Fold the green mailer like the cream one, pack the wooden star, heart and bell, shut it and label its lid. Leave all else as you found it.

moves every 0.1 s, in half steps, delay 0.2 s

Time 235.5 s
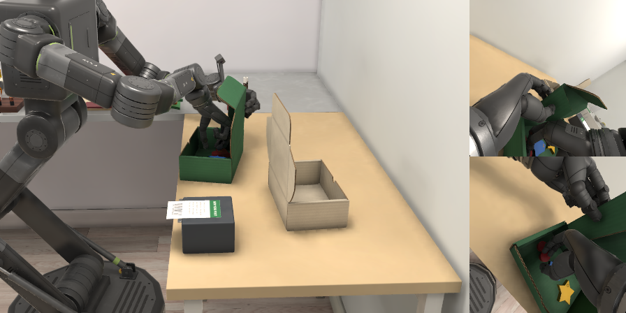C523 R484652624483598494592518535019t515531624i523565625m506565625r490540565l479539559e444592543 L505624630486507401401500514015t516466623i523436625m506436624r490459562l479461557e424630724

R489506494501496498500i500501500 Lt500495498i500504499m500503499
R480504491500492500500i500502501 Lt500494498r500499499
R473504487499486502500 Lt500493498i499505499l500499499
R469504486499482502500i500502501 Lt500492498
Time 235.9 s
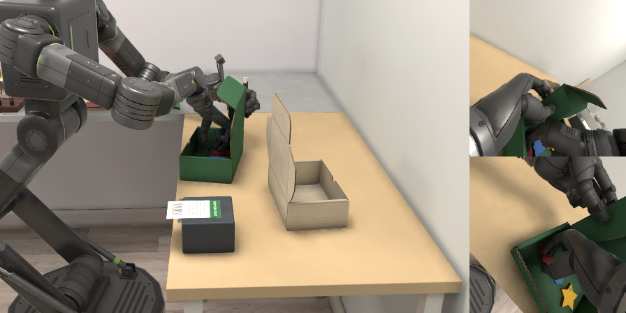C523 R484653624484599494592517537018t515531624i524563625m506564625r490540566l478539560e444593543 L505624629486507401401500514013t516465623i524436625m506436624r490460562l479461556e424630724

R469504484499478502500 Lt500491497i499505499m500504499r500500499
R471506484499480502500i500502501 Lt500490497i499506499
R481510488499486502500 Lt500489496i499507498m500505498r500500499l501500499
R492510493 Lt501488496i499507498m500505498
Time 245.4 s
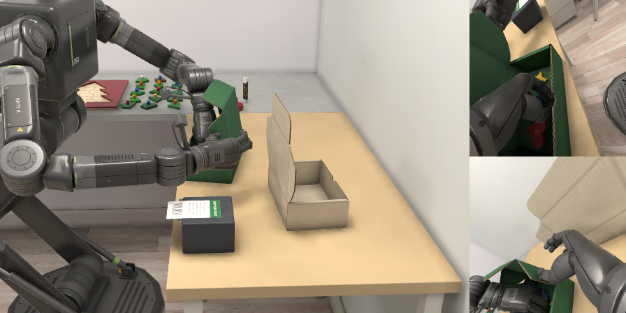C523 R495624571514507599599500486045t515518624i524578625m506579625r490540566l478539560e389618513 L477656610496599515474484595014t515468624i523440625m506438625r490460566l479461559e454613701

R513498552e529500509 Li503483502
R516498541t501504500i500495500m500495500 Li503483503
R517500531t501504500i500499500m500498500
R515500524500500500500t501508499i500498500m500497499r500501498l501501498
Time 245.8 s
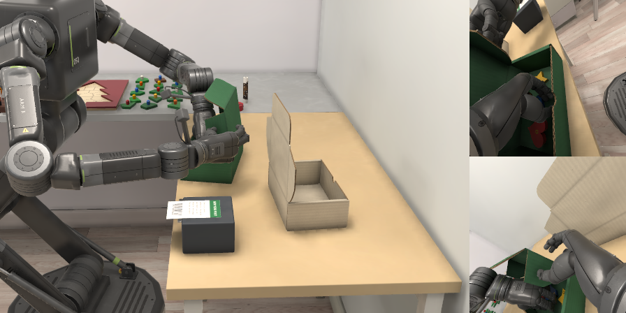C523 R495624583508507599600500492048t515515625i523577625m506578625r490540566l478539560e393619515 L477656611496599515474484595015t515468624i523439625m506438625r490460566l479461559e454613701

R515500518m500499499r500500497l501500497 Lm500495502
R513500513t500507499i500496499m500497499r500500497l501500497 Li503483503
R512500508t500505499i500496499m500497500r500500497l500500498
R512500508t499504500m500497500l500501498
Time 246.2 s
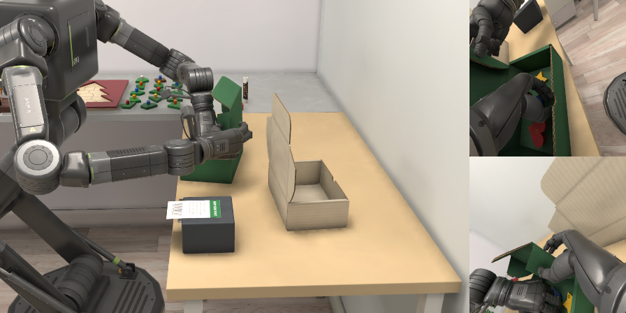C523 R497624586508507599600500492037t516522624i523575625m506574625r490540564l479539557e396620517 L477656611496599515474484595015t515468624i523439625m506437626r490460566l479461559e454613701

R512500508t499504500i500498500m500498500r500501498
R510500507i500498500m500498500
Rt500504499i500497500m500497500 Li504483502
Rt500504499
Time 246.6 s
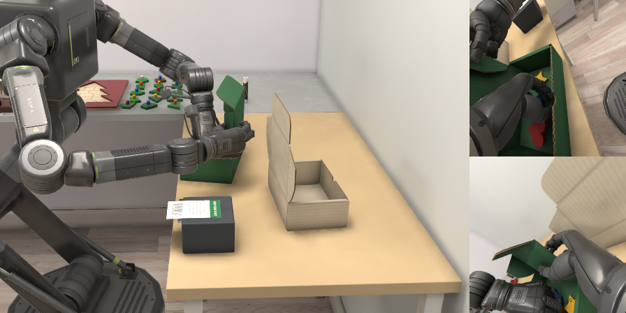C523 R499624588508507599600500492030t516526624i523571625m506571624r490541561l479540555e398620518 L477656611496599515474484595015t515468624i523439625m506437626r490460566l479461559e454613701

Rt500504499i500497500m500497500r499501499l500500499 Lm500496501
Rt500505499i500497500 Li503484503
Rt500506499i500497500m500497499r500501498l500501498
Rt500507499i500497500m500497499r500501498
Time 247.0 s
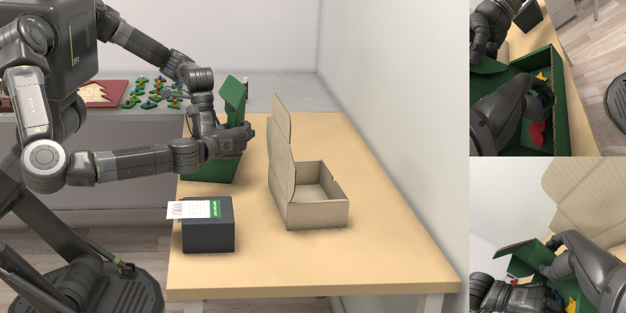C523 R499624588508507599600500492023t516529623i523567625m506568625r490541560l479540555e398620518 L477656611496599515474484595017t515468624i524437625m506437626r490460566l479461559e454613701

Rt500506499i500497499m500497499r500501498l500501498 Li503485503m500498501
Rt500507498i499496499m500497499r500501498
Rt500507498i499496499m500497499
Rm500497500r500500498l500500499 Li503485503m501499501
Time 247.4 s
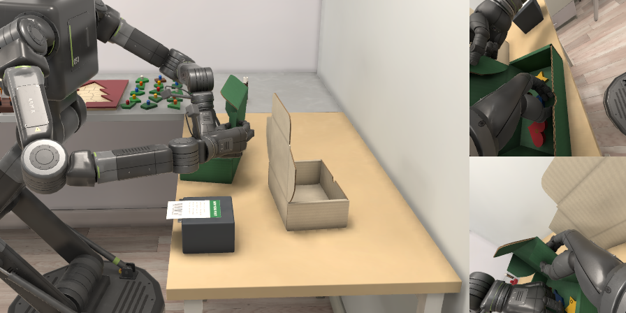C523 R499624588508507599600500492017t516533623i524565625m506564624r490542558l478541553e398620518 L477656611496599515474485595017t515468624i524437625m506436626r490460566l479461559e454613701

R503500499i500496499 Li502486503m501500501
R503502497m500498500
Rt500506499i500496500m500498500
Li502485502m499500500
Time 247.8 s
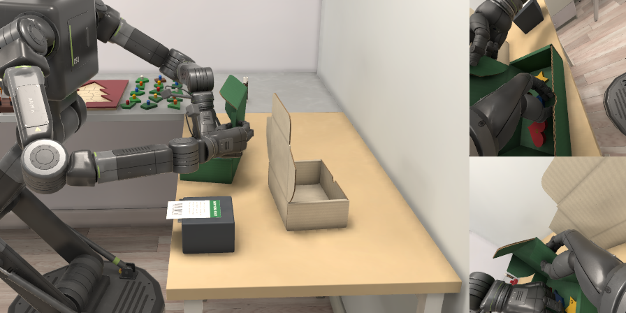C523 R499624588508507599600500492012t516536622i523563624m506562623r490543556l478541551e398620518 L477656611496599515474485595016t515468624i524438626m507436626r490460566l479461559e454613701

Ri499496499m500497499
Rt500506498i499495499m500496499 Lm500500499
R502500501t500506498
Rt500506498 Li503486501m500501499
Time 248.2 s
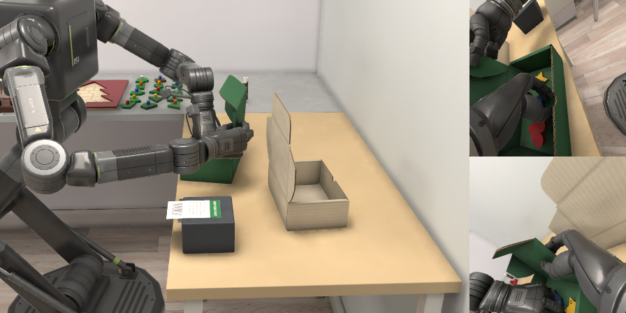C523 R500624588508507599600500492009t516537622i523561625m506560624r490543556l478541551e398620518 L477656610496599515474485595016t515468624i523438626m506437626r490460566l479461559e454613701

Rt500506498 Li503486502m500501500
Ri500497499m500498499
Rt500505499
R499500496t500502500i500499500m500499500
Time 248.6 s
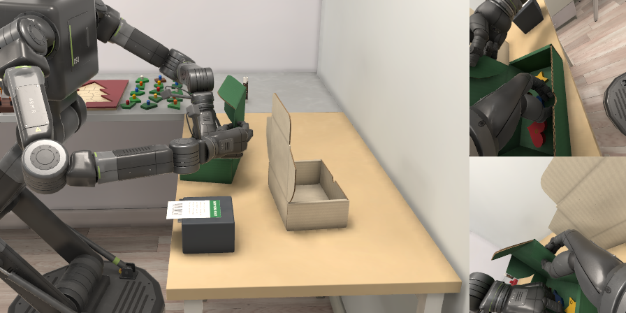C523 R500624588508507599600500492005t516539622i523559624m506558623r490543556l478541551e398620518 L477656610496599515474485595016t515468624i524437625m506438625r490460566l479461559e454613701

R498500493t500499500i500501500m500501500
R497500491t500499500i500502500m500502500
R495500490t500498500i500502500m500502500 Li502487503
R495500490t500499499i500502500m500502500
R497500491t500496499i500505500m500505500r500500501l500500501
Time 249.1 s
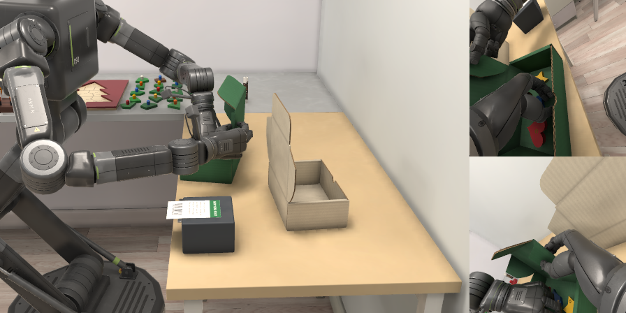C523 R499624587508507599600500492011t516535623i523562625m507561624r490543556l478541551e397620517 L477656610496599515474485595016t515468624i524437625m506438625r490460566l479461559e454613701

R496498492t499487500i500512500m500513501r500500503
R495498488t499481501i500515500m500516501r500499503l501498505
R490500474500502500500t499481501i500510501m500511501r500498507l501499503
R484500451500504500500t499486500l501498504 Li503487503
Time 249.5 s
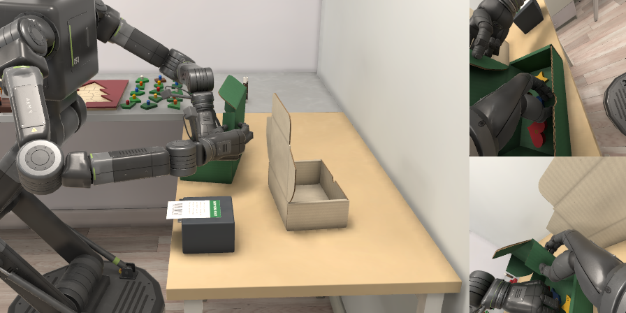C523 R498624585508507599600500492030t516525623i523571625m507570624r490542558l478541552e396620517 L477656610496599515474485595016t515468624i524438625m506438625r490460566l479461559e454613701

R480500431500510500500t500496500r500500504l501498503
R482498425500512500500t500504500r500500502e455486475
R488498446500510500500r500500502l500500502
R495498475t500505500
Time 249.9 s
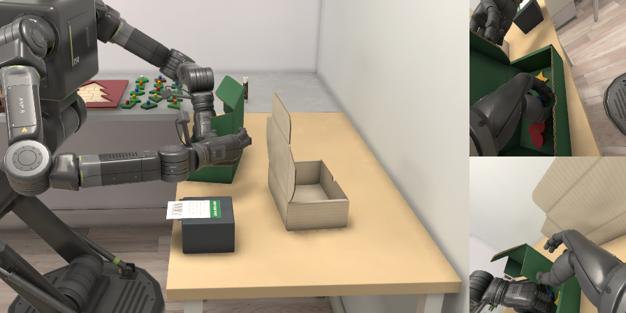C523 R495624575512507599599500488053t515510624i523578626m507578625r490541564l479538557e391619514 L477656610496599515474485595015t515468624i524438626m506438625r490460566l479461559e454613701

R501500498500502500500
Rl500501501
Li502486502
R502500501
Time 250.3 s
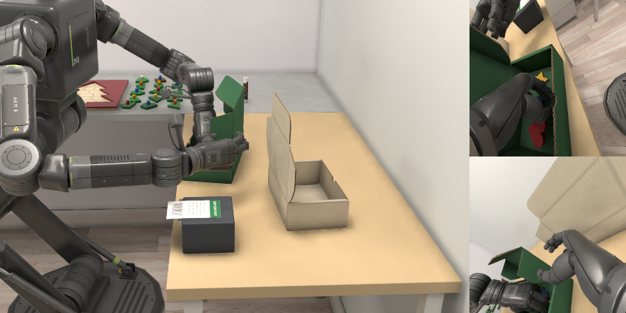C523 R494624569516507599599500484047t515516624i523578626m507578625r490541566l479539559e387617512 L477656610496599515474485595015t515468624i524438626m506438625r490460566l479461559e454613701

R504506501496494501500t500495500i500505499m500505500 L498506508
R506520506484484499500t500491500i500509499m500509500 L498478508
R510532509473474498500i500508500 L491442501504502501500t500506500i502481501m500495500
R509540511470470497500 L478406491500504500500t500511500i500484499m500489500
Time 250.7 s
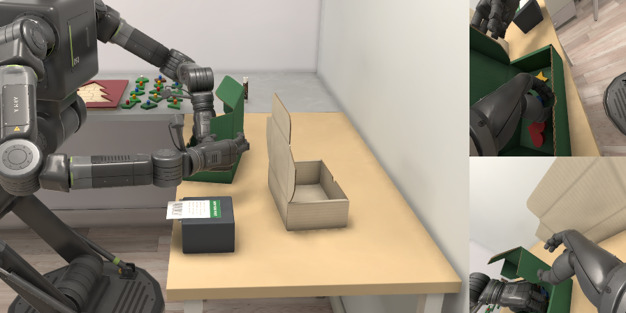C523 R495626570512510599599499488056t515512624i523582625m507583625r490541566l479539560e389617512 L477655611495599516474483595019t515468624i525431627m506438625r490460566l479461559e455612701

R506540513468470496500 L464388476496508499500t500516500i498494498m500485500
R506540514468470496500 L458386461494514498500t500513500i498500499m500487500
R506538514468470496500 L463390446492516498500
R506538514468468496500 L471396434492518498500
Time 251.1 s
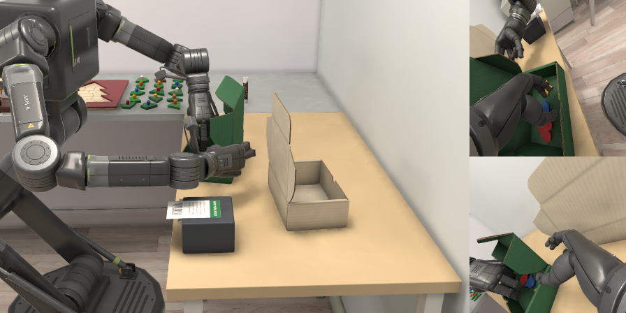C523 R496634571496527596600496506064t515507624i523587626m507587625r490541566l479539560e396616513 L473640608496599515477485596045t515481624i524418626m506425625r490460566l479461559e458608700

R505540516468470496500 L480402426490518497500i500501500e527448429
R504540520468470496500 L484404419489518496500
R496540526472472497500 L491408417487516494500
R485534533480480498500 L496412415485512493500
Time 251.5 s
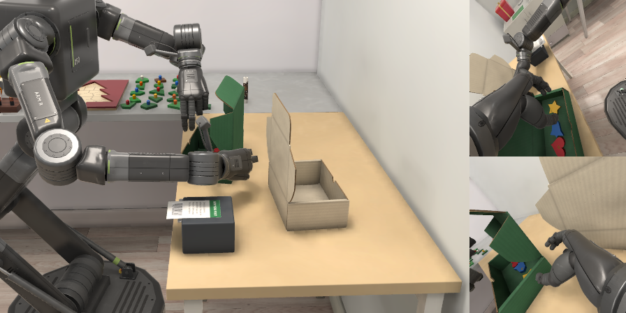C523 R496643574476549584596498529064t515507624i523587626m507587625r490541566l479539560e408613517 L468618593500600509490491599052t515487624i523419626m506420625r490460566l479461559e464597684

R479524531488488498500 L510416415481506494500
R485512520 L526420418477496493500
L543432432477484493500e506452468
L553450452477472493500e508458488
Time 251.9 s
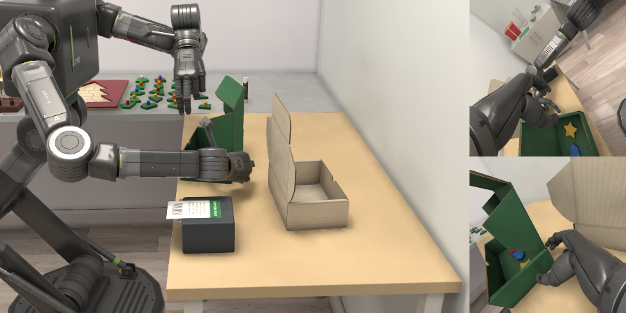C523 R493649578469557576592500539064t515507624i523587626m507587625r490541566l479539560e411613519 L470602576505600498494502600052t515487624i523420626m506420625r490460566l479461559e466588671

L559468475478464495500e505478504
L557482491478460495500e501502509
L556488503482458498500
L554494509484458497500
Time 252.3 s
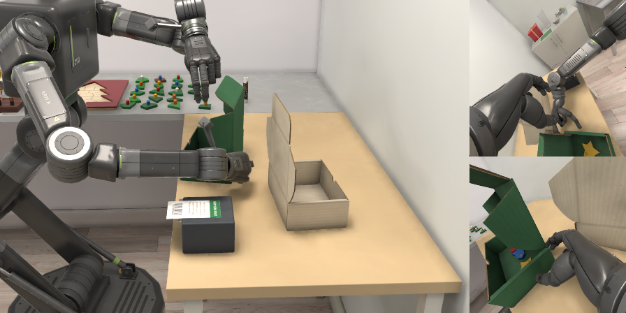C523 R493649579469557576592500538064t515507624i523587626m507587625r490541566l479539560e411613519 L479595568509599487477514596052t515487624i523420626m506420625r490460566l479461559e467583669

L548496513488458498500
L544498519488458498500
L543500524489458501500
L541500530491458501500
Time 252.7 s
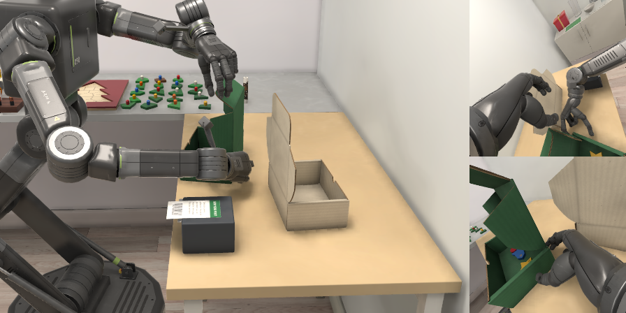C523 R493649579469557576592500538064t515507624i523587626m507587625r490541566l479539560e411613519 L491594570516597481449525582052t515487624i523420626m506420625r490460566l479461559e467585672

L536498533493458502500
L531496535495456503500
L524494537499456504500
L521492540500456506500
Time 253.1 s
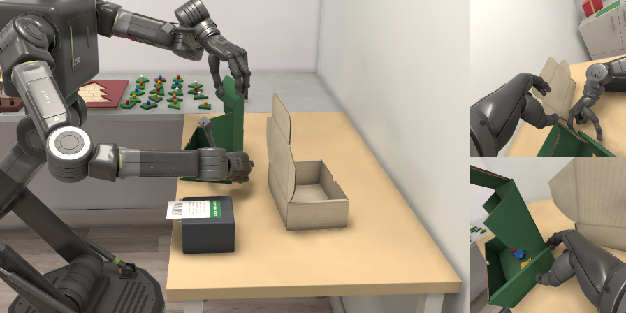C523 R493649579469557576592500538064t515507624i523587626m507587625r490541566l479539560e411613519 L498594575520596481428528564052t515487624i523420626m506420625r490460566l479461559e467587673

L516490543502458507500
L510490547504458508500
L505492550505458510500
L500498552509458511500e504478495
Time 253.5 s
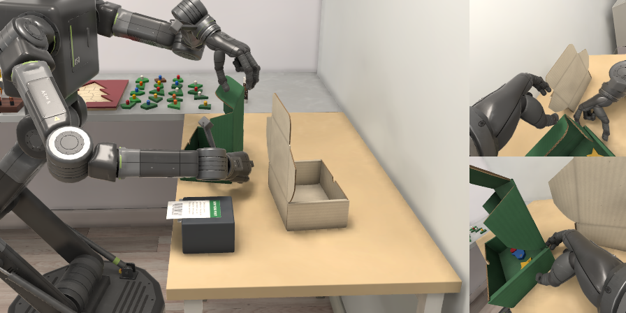C523 R493649578469557576592500538064t515507624i523587626m507587625r490541566l479539560e411613519 L502593583520597487412524541052t515487624i523420626m506420625r490460566l479461559e467585672

L501510549509464511500e508470502
L502526539508472509500e506478508
L504532527506482506500e502496507
L502520513503492503500e499502502
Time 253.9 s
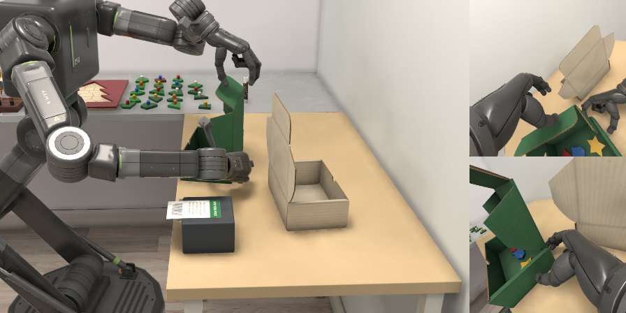C523 R493649578469557576592500538064t515507624i523587626m507587625r490541566l479539560e411613519 L502595592515599496403516520052t515487624i523420626m506420625r490460566l479461559e468581673

hold
L497498501
hold
hold
hold
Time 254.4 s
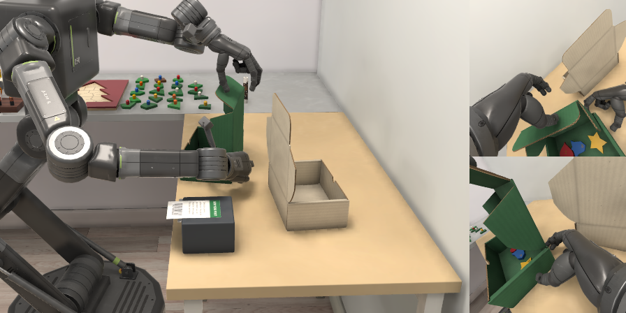C523 R493649578469557576592500538064t515507624i523587626m507587625r490541566l479539560e411613519 L503598594514599498402514516052t515487624i523420626m506420625r490460566l479461559e468582673

R497498503 L497498503
R496496505 L496496505
hold
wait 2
R491498503 L488504505501500504500
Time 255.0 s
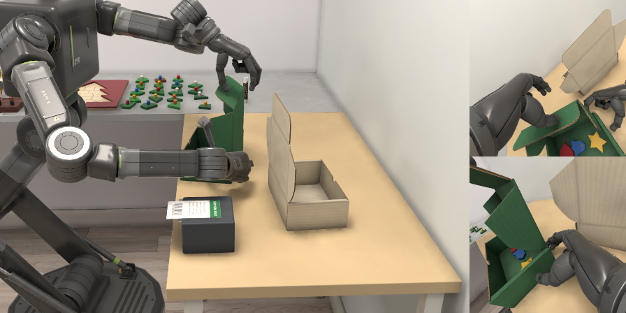C523 R493649579469557576592500538064t515507624i523587626m507587625r490541566l479539560e411613519 L502598594514599498402514516052t515487624i523420626m506420625r490460566l479461559e468582674

R484498505 L475508507502500507500e503494505
R484496505 L453516510501502509500e506484514
R491496503e494492492 L434520515501500509500e507472523
Re499492496 L423528517501500509500e507472523
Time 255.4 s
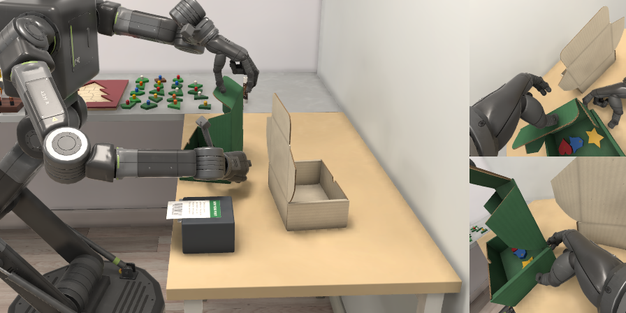C523 R492649579469557576592500538065t515507624i523587626m507587625r490541566l479539560e410613518 L500599594511599498402511517052t515487624i523420626m506420625r490460566l479461559e468582674

L424536515501500509500e505472518
L428546515e505474516
L431550513e503476509
L432554514499500491500t500502501e502494507
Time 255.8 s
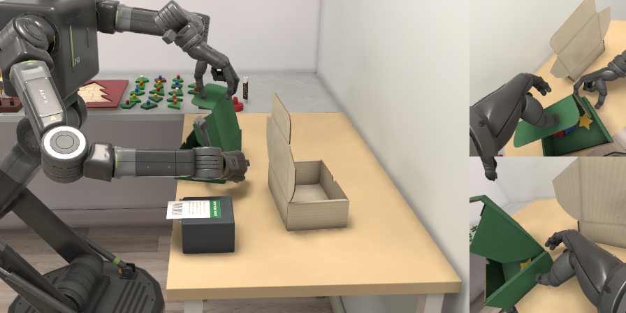C523 R491649579469557576592500538065t515507624i523587626m507587625r490541566l479539560e409612517 L484606597506600499402506517051t515486624i523420626m506420625r490460566l479461559e469575679

L437552513495500475500
L448544511494500467500
L464530507495500465500
L477522505494500467500t501500500
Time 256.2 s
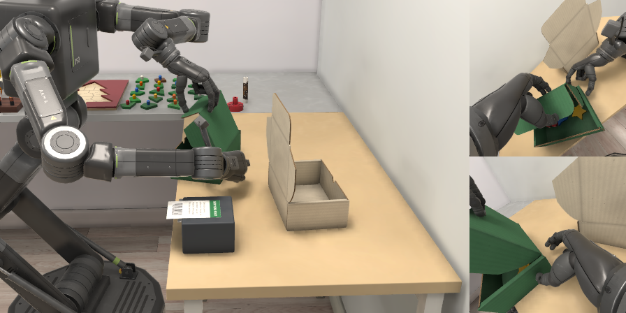C523 R491649579469557576592500538065t515507624i523587626m507587625r490541566l479539560e409612517 L473616599518598497403518517053t514487625i523420626m506419625r490460566l479461559e469576679

L480520504494500467500
L482518503493500464500
L484516503493500462500e494506467
L487514502493500462500t501500499e494492460
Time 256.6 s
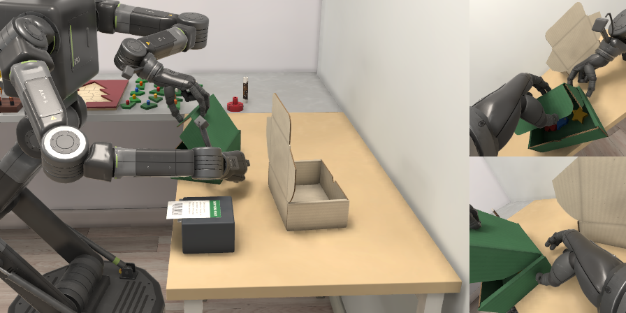C523 R491649579469557576592500538065t515507624i523587626m507587625r490541566l479539560e409612517 L470620600536593494408536516053t514487625i523420626m506419625r490460566l479461559e469578676

L489514501495500465500e494448441
L497518501495500475500e493452449
L508522501498500487500e496480473
L515526500t501501500e499520502
